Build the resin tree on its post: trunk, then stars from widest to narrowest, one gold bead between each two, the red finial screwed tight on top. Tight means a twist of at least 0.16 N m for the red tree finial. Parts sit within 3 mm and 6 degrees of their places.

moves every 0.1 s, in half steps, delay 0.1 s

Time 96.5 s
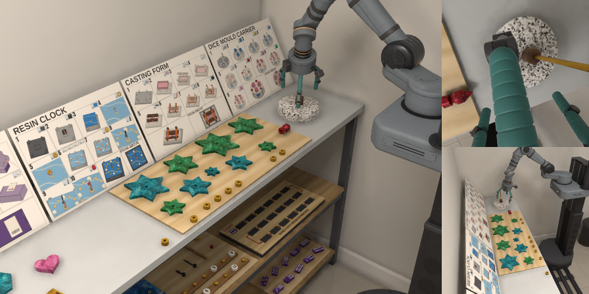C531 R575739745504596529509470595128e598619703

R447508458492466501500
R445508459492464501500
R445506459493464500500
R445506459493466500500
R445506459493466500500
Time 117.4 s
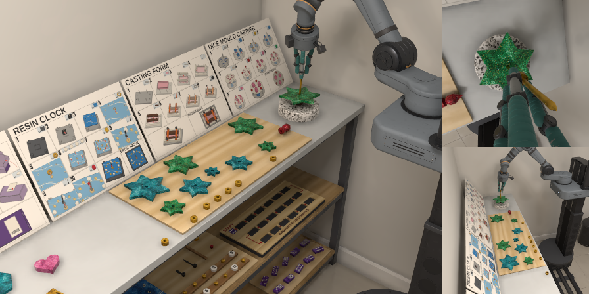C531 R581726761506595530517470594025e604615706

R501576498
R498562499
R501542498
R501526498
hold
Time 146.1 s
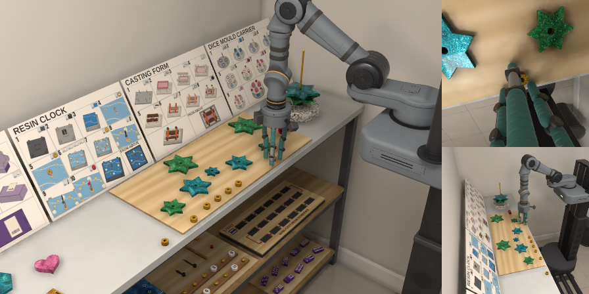C531 R547761671500600500518500598040e554629666

hold
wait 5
R500500500500500500483
hold
hold
hold
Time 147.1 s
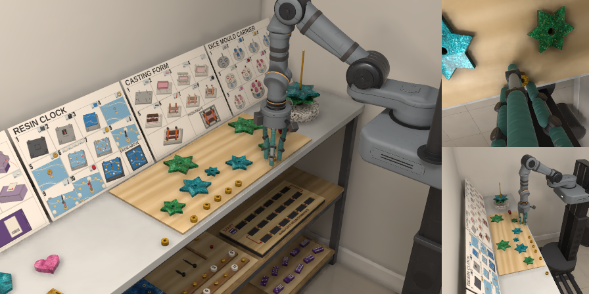C531 R547761671500600500518500598028e554629666

hold
hold
R500492503
R502470507
R508450516
R515434536
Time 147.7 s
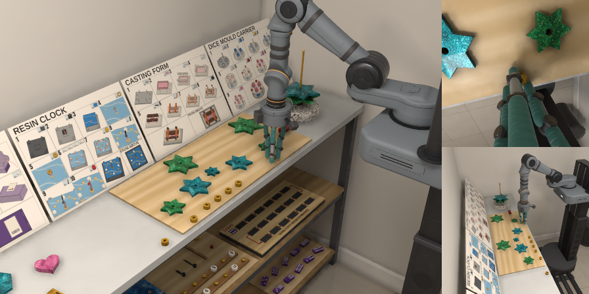C531 R547757672500600500518500598025e558623666

R521428556
R524428565
R526430569
R526432569
R525432571
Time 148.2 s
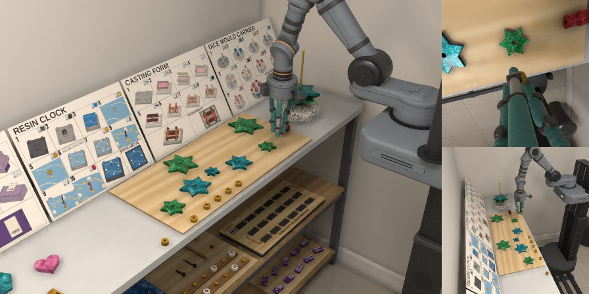C531 R553737687499600500518500598025e577610671

R525432573
R525432573
R525434573
R525434573
R527434575
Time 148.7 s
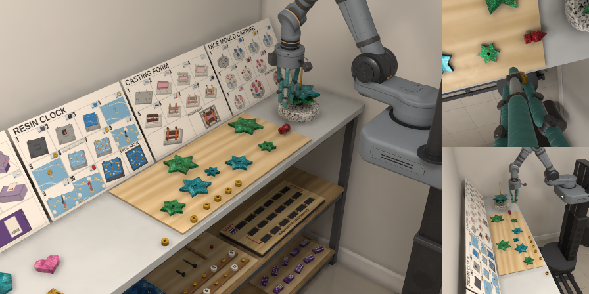C531 R560719707500600500518500598025e592605675

R527434575
R525436573500498500500
R524436575
R526436576
R527436575
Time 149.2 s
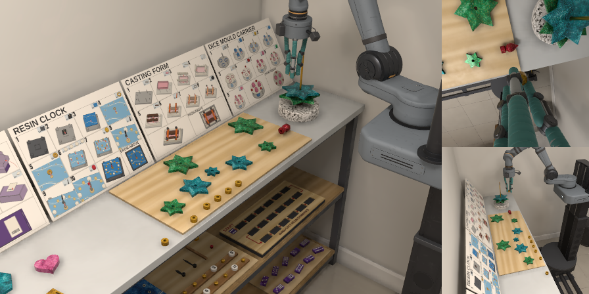C531 R568700726499600500518500598025e600605682

R526438572
R524446565
R516460549
R509476532
hold
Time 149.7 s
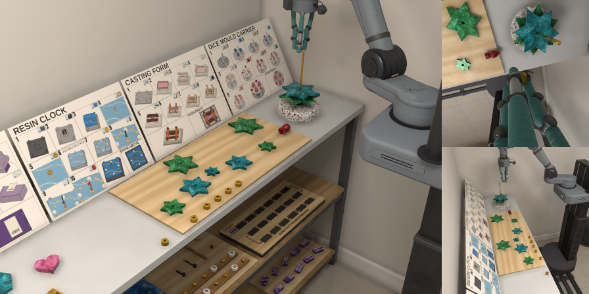C531 R574686742499600500518500598025e603609691

R500498503
hold
hold
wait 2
R499500502
hold
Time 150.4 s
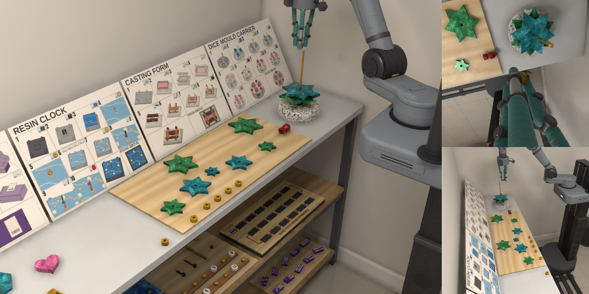C531 R574686743500600500518500598025e603609691

R500500503
hold
hold
R509504524
R519506552
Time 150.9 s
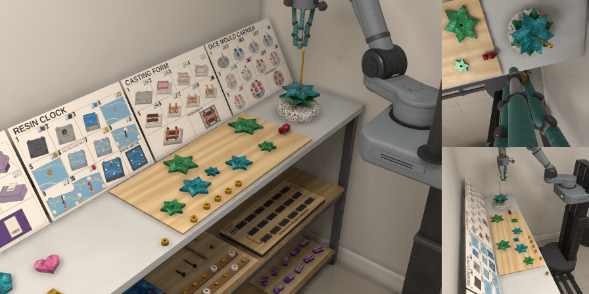C531 R575686745500600500518500598025e603611693

R527514575
R528520580500500500500
R522526561
R514528538
R506526519
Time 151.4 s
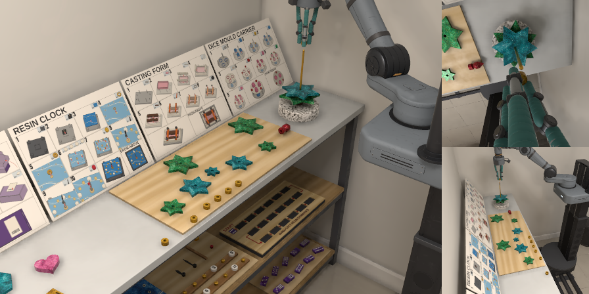C531 R581691761500600499518501598025e604623707

R501522506
R499522502
R500522500
R500528500506500499500
R502540501514500498500
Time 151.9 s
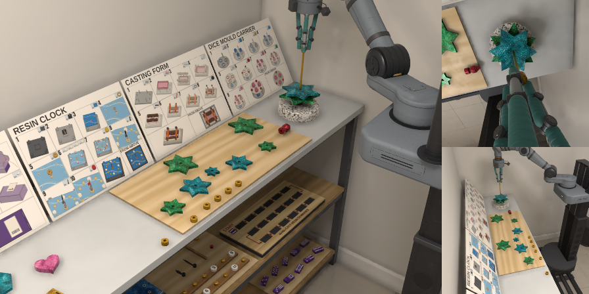C531 R581698762500600501518499598025e604622707

R502558501522500497500
R502572501529502494500
R503580500535502493500
R501582498534500495500
R500582497521498498500
